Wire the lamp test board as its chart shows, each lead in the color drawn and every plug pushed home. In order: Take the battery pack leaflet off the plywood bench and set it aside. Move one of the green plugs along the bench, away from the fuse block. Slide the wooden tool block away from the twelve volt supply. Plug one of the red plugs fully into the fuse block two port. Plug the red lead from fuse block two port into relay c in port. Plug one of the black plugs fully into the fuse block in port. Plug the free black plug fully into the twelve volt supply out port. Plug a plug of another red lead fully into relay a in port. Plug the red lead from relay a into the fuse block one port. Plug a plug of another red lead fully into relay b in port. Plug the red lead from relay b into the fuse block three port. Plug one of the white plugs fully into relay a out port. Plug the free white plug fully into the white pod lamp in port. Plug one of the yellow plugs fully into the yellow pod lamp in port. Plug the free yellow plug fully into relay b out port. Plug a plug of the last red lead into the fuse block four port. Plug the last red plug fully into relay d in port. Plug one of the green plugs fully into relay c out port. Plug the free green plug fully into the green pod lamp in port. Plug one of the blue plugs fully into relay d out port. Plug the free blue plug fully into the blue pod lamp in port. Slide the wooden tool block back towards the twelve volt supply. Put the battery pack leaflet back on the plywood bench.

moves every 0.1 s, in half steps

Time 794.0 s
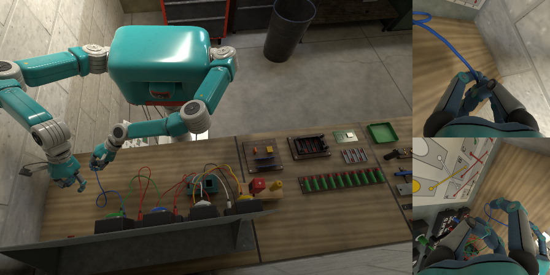C566 R392677283490586450519551584000t500522580i529500623m500493598r470500623e344635359 L387711310430551450458414470000t500478580i505500622m500508598r495500621e493663341

Le506512497
Le508534494
Le513552493
Le511564494
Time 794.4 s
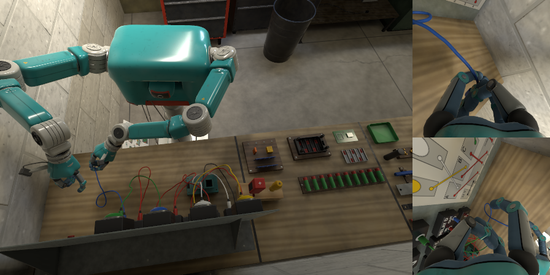C566 R392677283490586450519551584000t500522580i529500623m500492598r470500623e344635359 L387711310430552451458414470000t500478580i505500622m500507598r495500621e495670340

Le510568498
L499498504500502500500e504556501
L493504513500508500500e500532503
L485516524499516499500e497514503
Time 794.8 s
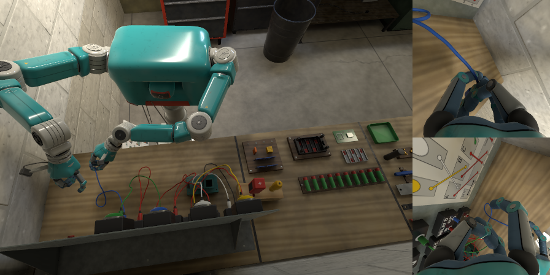C566 R392677283490586450519551584000t500522580i529500623m500493598r470500623e344635359 L386712311429552453457415471000t500478580i505500622m500507598r495500621e496681340

L479522533500524497500e496510504
L478528537500528497500e496506504
L478528540501530499500
L478530540501530499500
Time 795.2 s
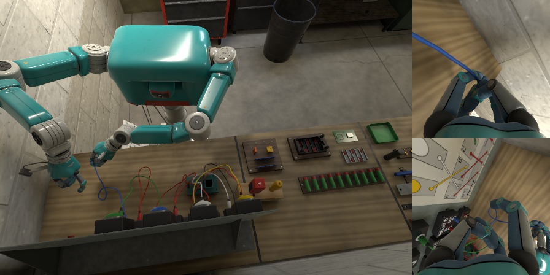C566 R392677283490586450519551584000t500522580i529500623m500492598r470500623e344635359 L382718317423553465451415478000t500478580i505500622m500508597r495500621e495682341

L479528538500530497500
L482528538500530497500e486502506
L485526533500526500500
L488524527500522500500
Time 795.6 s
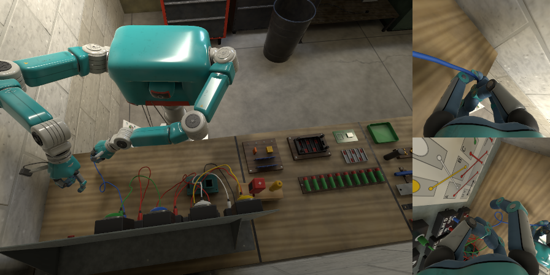C566 R392677283490586450519551584000t500522580i529500623m500493598r470500623e344635359 L377725326418555485446416490000t500478580i505500622m500507598r495500621e492682342

L490516521500516500500
L495508514500510500500
L497502509500506500500
hold
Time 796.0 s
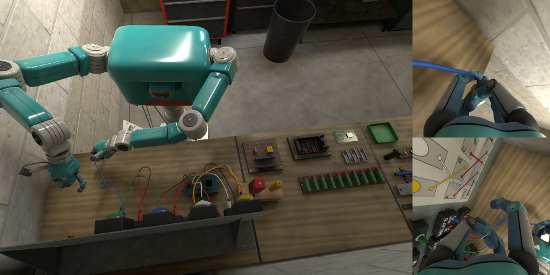C566 R392677283490586450519551584000t500522580i529500623m500492598r470500623e344635359 L376728329417555492446416495000t500478580i505500622m500508598r495500621e490682343

L500498503
hold
hold
hold
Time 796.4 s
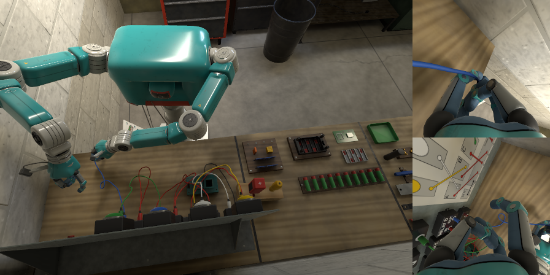C566 R392677283490586450519551584000t500522580i529500623m500492598r470500623e344635359 L376728330417555492446416495000t500478580i505500622m500507598r495500621e490682343

L511498508501492496500
L523498514501484493500
L534496517504476490500
L543496519506470489500
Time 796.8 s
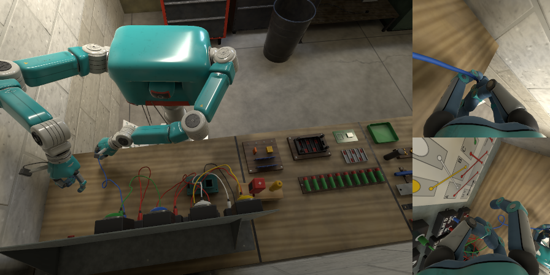C566 R392677283490586450519551584000t500522580i529500623m500493598r470500623e344635359 L380728332421559485443419488000t500478580i505500622m500507598r495500621e493682341

L544494521506466489500
L544494521504466487500e513502496
L546494522505466486500e506494497
L546496522505464486500e501494499
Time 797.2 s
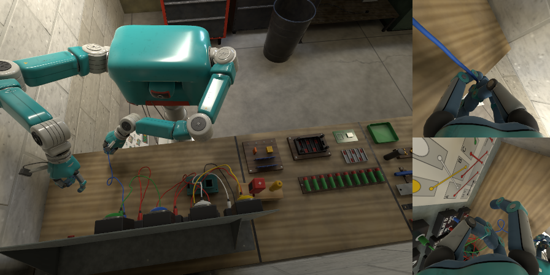C566 R392677283490586450519551584000t500522580i529500623m500492598r470500623e344635359 L390728335432566468441425470000t500478580i505500622m500508597r495500621e497683340

L544498521507464487500e497496500
L541496518507466490500
L538496515507466490500
L537498514508466491500
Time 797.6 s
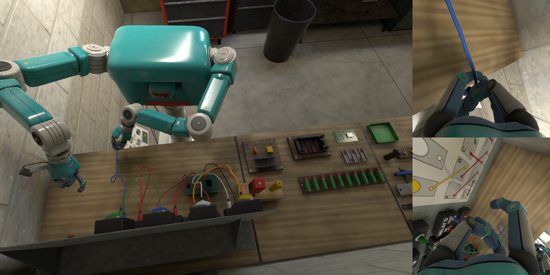C566 R392677283490586450519551584000t500522580i529500623m500493598r470500623e344635359 L400728339448573456445432451000t500478580i505500622m500507598r495500621e496682340

L534498511510466493500
L534498508510464493500
L533498507511464494500
L531500508511464494500
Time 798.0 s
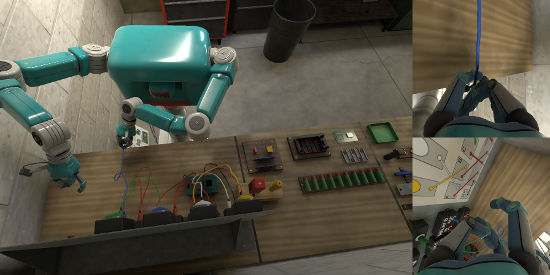C566 R392677283490586450519551584000t500522580i529500623m500492598r470500623e344635359 L408728340464579450458438434000t500478580i505500622m500508598r495500621e495683341

L531500508510464496500
L531498508510466496500
L531498508510466496500
L531498505508466494500e490500504
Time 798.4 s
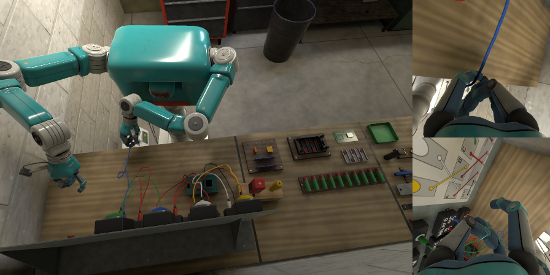C566 R392677283490586450519551584000t500522580i529500623m500492598r470500623e344635359 L415728341479583449475445420000t500478580i505500622m500507598r495500621e493685342

L531498505511464494500e493488501
L531498505511464494500e492476500
L528498505508468494500e497472497
L526498505507474496500e497472497
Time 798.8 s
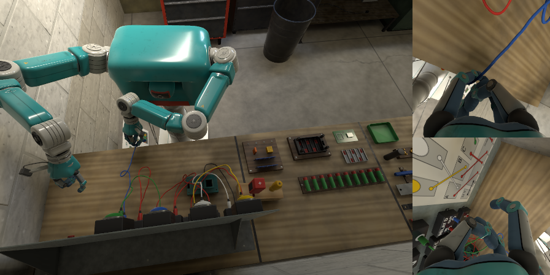C566 R392677283490586450519551584000t500522580i529500623m500493598r470500623e344635359 L421729342494587452492451413000t500478580i505500622m500507598r495500621e492681342

L518498504506480497500e499478499
L511498503504486499500e497484500
L506498503e501490499
hold
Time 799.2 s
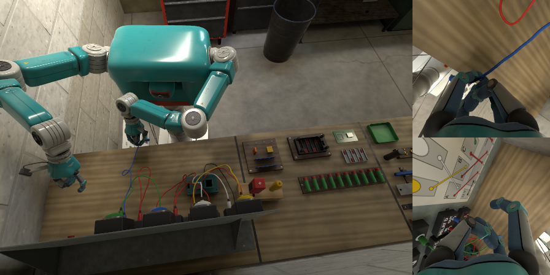C566 R392677283490586450519551584000t500522580i529500623m500492598r470500623e344635359 L425729343502589455504455411000t500478580i505500622m500508597r495500621e491677342

hold
hold
hold
hold
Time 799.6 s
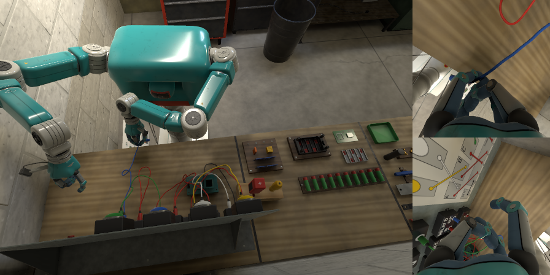C566 R392677283490586450519551584000t500522580i529500623m500493598r470500623e344635359 L425729343502589455503455411000t500478580i505500622m500507598r495500621e491677342

hold
hold
hold
hold
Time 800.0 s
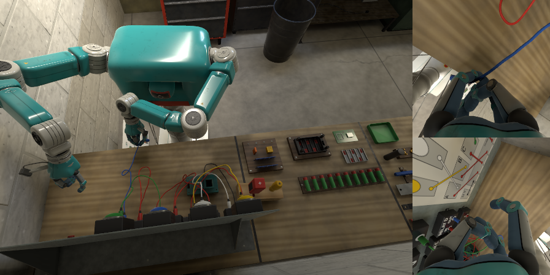C566 R392677283490586450519551584000t500522580i529500623m500492598r470500623e344635359 L425729343502589455503455411000t500478580i505500622m500508598r495500621e491677342

hold
hold
hold
hold
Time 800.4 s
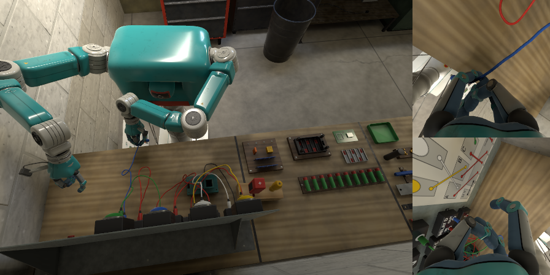C566 R392677283490586450519551584000t500522580i529500623m500492598r470500623e344635359 L425729343502589455503455411000t500478580i505500622m500507598r495500621e491677342

hold
hold
hold
hold
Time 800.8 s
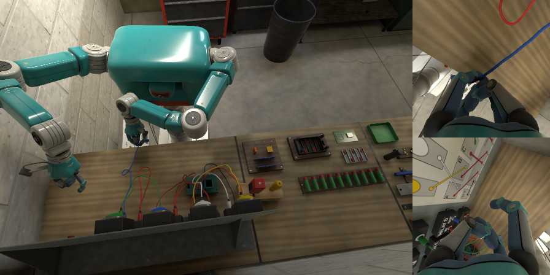C566 R392677283490586450519551584000t500522580i529500623m500493598r470500623e344635359 L425729343502589455503455411000t500478580i505500622m500507598r495500621e491677342

hold
hold
L503476500501502499500e503474497
L504454499503504500500e507452496
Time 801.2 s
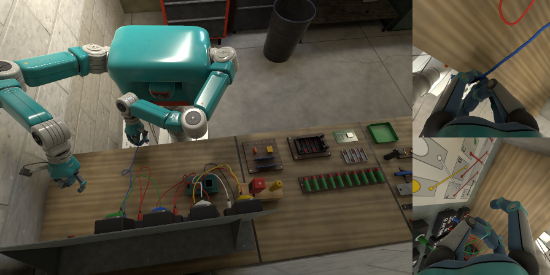C566 R392677283490586450519551584000t500522580i529500623m500492598r470500623e344635359 L425729343502589455503455411000t500478580i505500622m500508597r495500621e492675341

L504440499506504500500e510448496
Re500502500 L507438499506504500500e513462496
L506436497506506500500e517460497
L506434497506506500500e514444500
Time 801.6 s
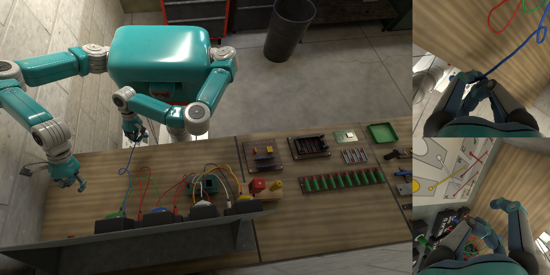C566 R392677283490586450519551584000t500522580i529500623m500493598r470500623e344635359 L426715342500591459499459409000t500478580i505500622m500507598r495500621e494665340

L506434497506506500500e516444501
L507434499506506500500
L506432497506504500500
L507434499506504500500e511456506
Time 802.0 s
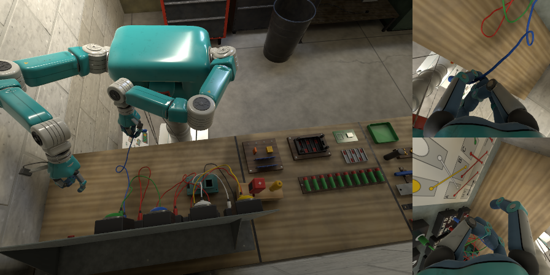C566 R392677283490586450519551584000t500522580i529500623m500492598r470500623e344635359 L427701341498593463496463407000t500478580i505500622m500508598r495500621e498655341

L506434500504506499500e513444510
L504434501504506499500e511450511
L504432501506506500500
L506434500506506500500e511460511
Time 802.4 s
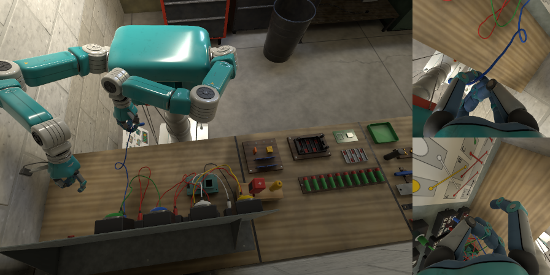C566 R392677283490586450519551584000t500522580i529500623m500492598r470500623e344635359 L428687341497594466491466406000t500478580i505500622m500507598r495500621e500645343

L506434500504504499500e512450517
L506434503504504499500e509456517
L504434504506504500500e506460517
L506436503506504500500e507454521
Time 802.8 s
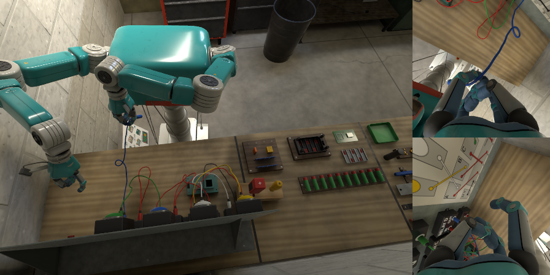C566 R392677283490586450519551584000t500522580i529500623m500493598r470500623e344635359 L430673341496595470488470405000t500478580i505500622m500507598r495500621e502635346

L504438504e503456523
L503444506503500500500e500468520
L500454506503500500500e499472518
L501462504e502468521
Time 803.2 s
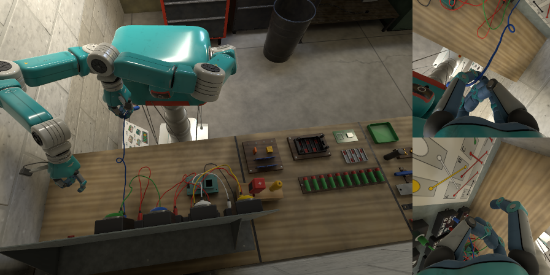C566 R392677283490586450519551584000t500522580i529500623m500492598r470500623e344635359 L430663342496596473487473405000t500478580i505500622m500508597r495500621e502627351

L501466504501500499500e500474517
L501472504e497484511
L501482504501500499500
hold
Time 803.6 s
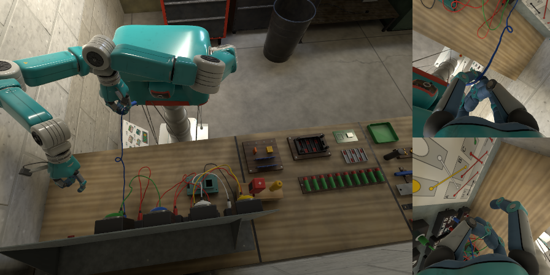C566 R392677283490586450519551584000t500522580i529500623m500493598r470500623e344635359 L430657343497597474487474404000t500478580i505500622m500507598r495500621e502623354

hold
hold
hold
hold
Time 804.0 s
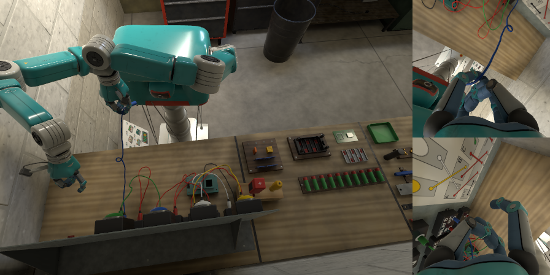C566 R392677283490586450519551584000t500522580i529500623m500492598r470500623e344635359 L431657343497597474487474404000t500478580i505500622m500508598r495500621e502623354

hold
hold
hold
hold
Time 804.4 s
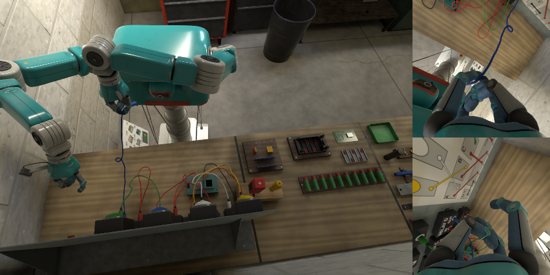C566 R392677283490586450519551584000t500522580i529500623m500492598r470500623e344635359 L431657343497597474487474404000t500478580i505500622m500507598r495500621e502623354

hold
hold
hold
hold
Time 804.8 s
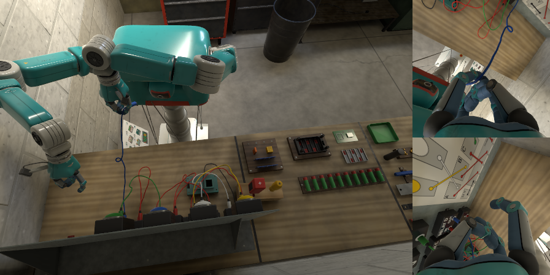C566 R392677283490586450519551584000t500522580i529500623m500493598r470500623e344635359 L431657343497597474487474404000t500478580i505500622m500507598r495500621e502623354

hold
hold
L499496504
L499494504499502499500
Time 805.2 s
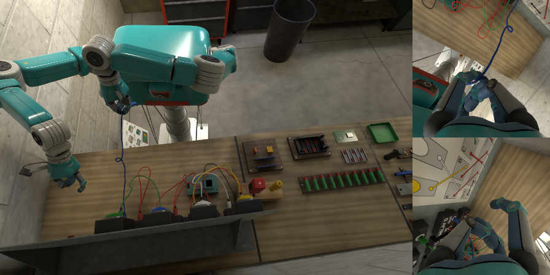C566 R392677283490586450519551584000t500522580i529500623m500492598r470500623e344635359 L431657343497597474487474404000t500478580i505500622m500508597r495500621e502623354

L500492506500502497500
L500490506500502497500
L500490506500502497500
L500490506499504496500e497488511
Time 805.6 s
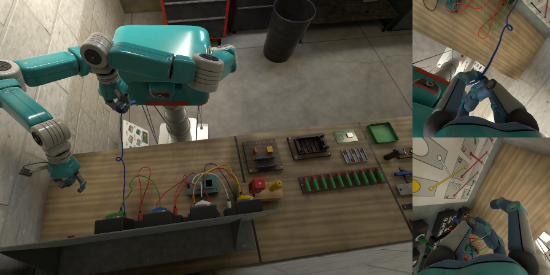C566 R392677283490586450519551584000t500522580i529500623m500493598r470500623e344635359 L431655343499597474485474405000t500478580i505500622m500507598r495500621e501622355

L500492506e499484516
L500492506500502497500e500484514
L500490506500502497500
L500490506499502496500
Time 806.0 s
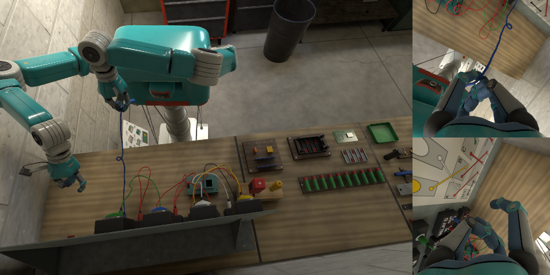C566 R392677283490586450519551584000t500522580i529500623m500493598r470500623e344635359 L431654344500597474482474405000t500478580i505500622m500508598r495500621e501619357

L500492506
L500492506500502497500
L501492507500502497500
L500492506499502496500e497490511
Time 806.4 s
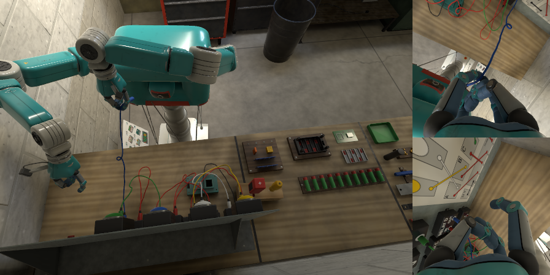C566 R392677283490586450519551584000t500522580i529500623m500492597r470500623e344635359 L431653345502596474480475405000t500478580i505500622m500508598r495500621e500619358

L500492506e499484516
L500490506500502497500e500486514
L501490504500504497500
L500492506
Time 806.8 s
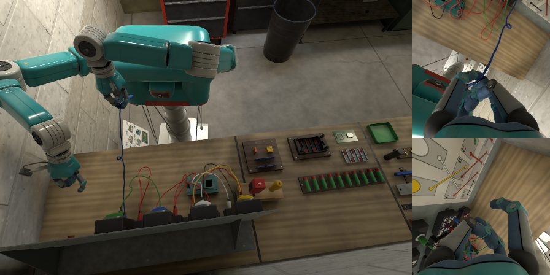C566 R392677283490586450519551584000t500522580i529500623m500493598r470500623e344635359 L431652345504596473478475406000t500478580i505500622m500507598r495500621e499616361

L500492506499502496500
L500492506499502496500
L500492506
L501490507499502499500
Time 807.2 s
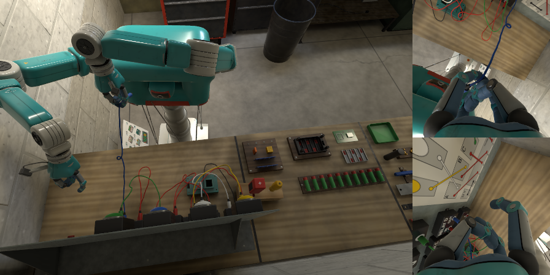C566 R392677283490586450519551584000t500522580i529500623m500492598r470500623e344635359 L431651346506596473476475406000t500478580i505500622m500508597r495500621e498616362

L501490507499504496500
L500492506e496490513
L500492506500502497500e496486516
L500490506500502497500e496488516
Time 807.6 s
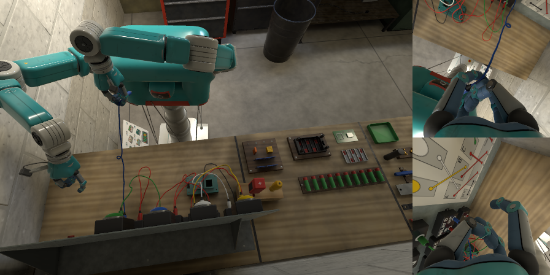C566 R392677283490586450519551584000t500522580i529500623m500493598r470500623e344635359 L431649347508596472474475407000t500478580i505500622m500507598r495500621e498614364

L500492506499502496500e496492510
L500492506e496496507
L500492506500502497500
L500492506500502497500
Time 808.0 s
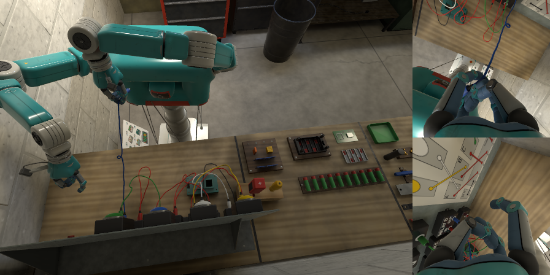C566 R392677283490586450519551584000t500522580i529500623m500493598r470500623e344635359 L431648347509595471472475407000t500478580i505500622m500508598r495500621e497613366

L500492506499502496500
L500492506e497490511
L500494506499502499500
hold
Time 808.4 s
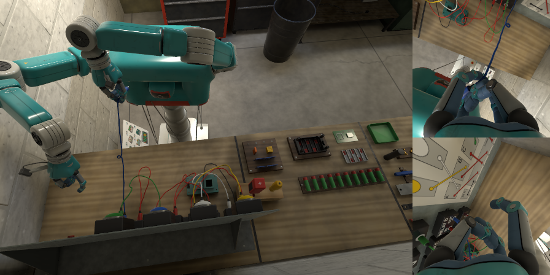C566 R392677283490586450519551584000t500522580i529500623m500492597r470500623e344635359 L431647348511595471470475408000t500478580i505500622m500508598r495500621e496611368

hold
hold
hold
hold
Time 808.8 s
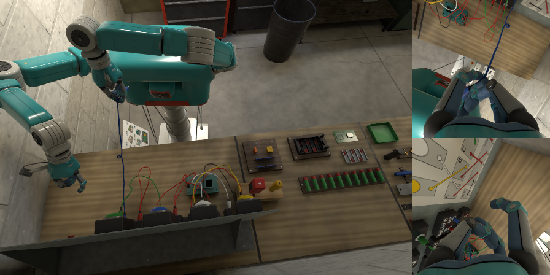C566 R392677283490586450519551584000t500522580i529500623m500493598r470500623e344635359 L431647348511595471470475408000t500478580i505500622m500507598r495500621e496611368

L499520499500498503500
L497546494499496507500
L496568490499494510500
L494578489499492513500
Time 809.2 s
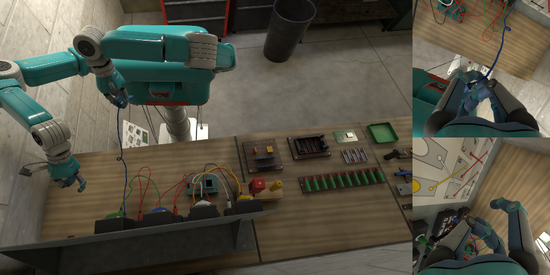C566 R392677283490586450519551584000t500522580i529500623m500492598r470500623e344635359 L430654347508595470472474408000t500478580i505500622m500508597r495500621e498613364

L493584490499492513500
L493586490497492511500
L493588490497494511500
L493586490497494511500
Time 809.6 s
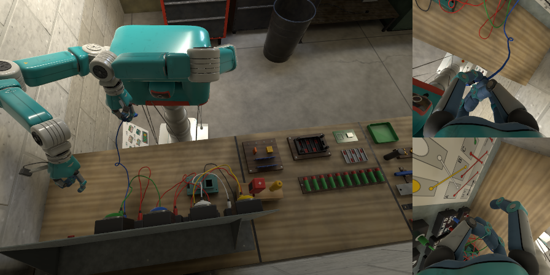C566 R392677283490586450519551584000t500522580i529500623m500493598r470500623e344635359 L429673344502595469481470407000t500478580i505500621m500507598r495500621e500619358

L493586490494494511500
L494586492493496510500
L496584493493498507500
L499586493492498506500
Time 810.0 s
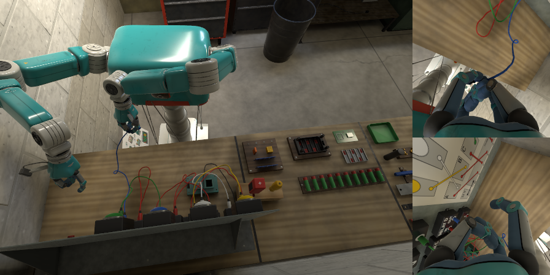C566 R392677283490586450519551584000t500522580i529500623m500492598r470500623e344635359 L427694341496594465487465407000t500478580i505500621m500508598r495500621e499626353

L499588493489500503500
L503586494487504502500e484546479
L507582496489512503500e495550473
L514576497489518503500
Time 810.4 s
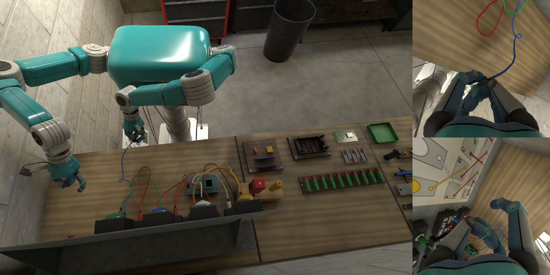C566 R392677283490586450519551584000t500522580i529500623m500492597r470500623e344635359 L427711339493591458486458411000t500478580i505500621m500508598r495500621e496635349

L521556498489524503500
L524538501492528503500
L523522500494526503500
L523518500496524501500
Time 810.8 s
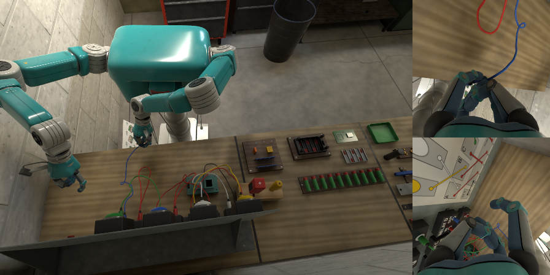C566 R392677283490586450519551584000t500522580i529500623m500493598r470500623e344635359 L431723339483587454471451418000t500478580i505500621m500507598r495500621e500638345

L524516501496524501500
L523514503496524501500
L527512501494524503500
L528510500496526504500
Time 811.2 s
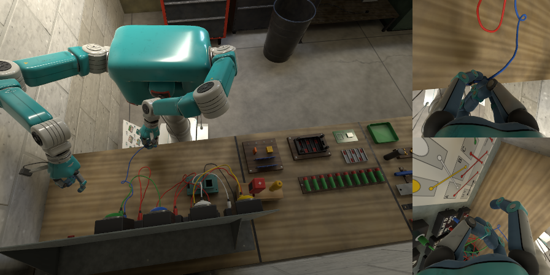C566 R392677283490586450519551584000t500522580i529500623m500492598r470500623e344635359 L437727338473585455456448427000t500478580i505500621m500508597r495500621e507640343

L531510500497524503500
L533508501497524503500e542502494
L531508502497522503500
L530504501497522503500
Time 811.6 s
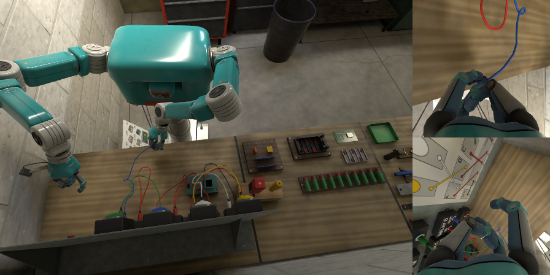C566 R392677283490586450519551584000t500522580i529500623m500493598r470500623e344635359 L443729338463584459445445437000t500478580i505500621m500507598r495500621e517641341

L530504501497520503500
L528504502497518503500
L527502501499518501500
L525502500499518501500
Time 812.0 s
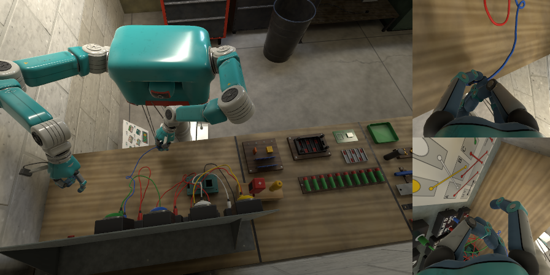C566 R392677283490586450519551584000t500522580i529500623m500492598r470500623e344635359 L449731338456582464438443446000t500478580i505500621m500508598r495500621e527642340

L527504501497518503500e540502502
L527504501497518503500
L527502501497518503500
L525502503499518501500
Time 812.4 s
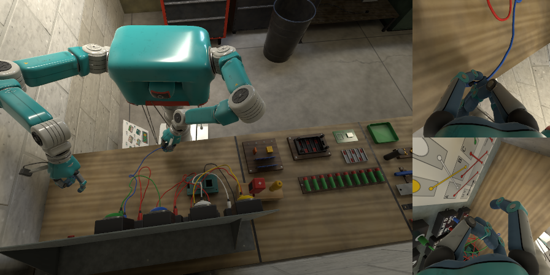C566 R392677283490586450519551584000t500522580i529500623m500492597r470500623e344635359 L454732338451581468433441455000t500478580i505500621m500508598r495500621e536643341

L524502501499516501500
L518500501499512501500
Le521510501
L503498503
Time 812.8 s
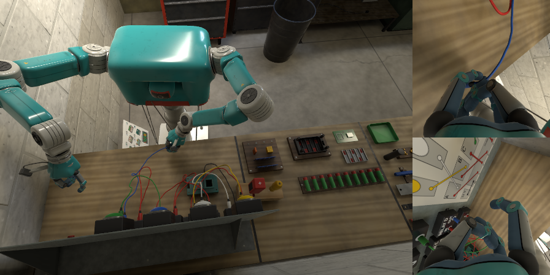C566 R392677283490586450519551584000t500522580i529500623m500493598r470500623e344635359 L459733338447580473429440463000t500478580i505500621m500507598r495500621e542644342

hold
hold
hold
hold
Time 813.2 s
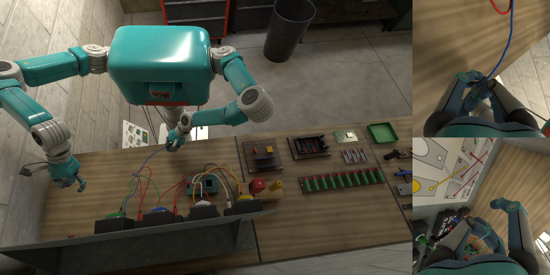C566 R392677283490586450519551584000t500522580i529500623m500492598r470500623e344635359 L459733338447580473429440463000t500478580i505500621m500508597r495500621e542645342

hold
hold
hold
hold
